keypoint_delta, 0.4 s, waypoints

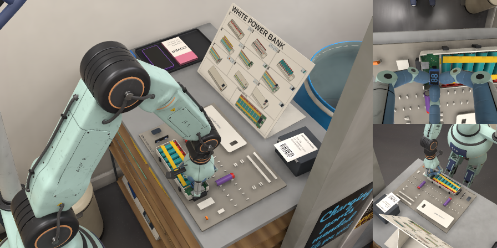R 30 1017 672, -4 100 8, 4 -8 100, 16, tips 0 -18 132, 14 8 132, -12 7 131. Base. Camera 1062, 0 74 67, 100 0 0

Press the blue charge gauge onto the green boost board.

R499508504501498512498501483t500503498i497496497m501500499 B500500500
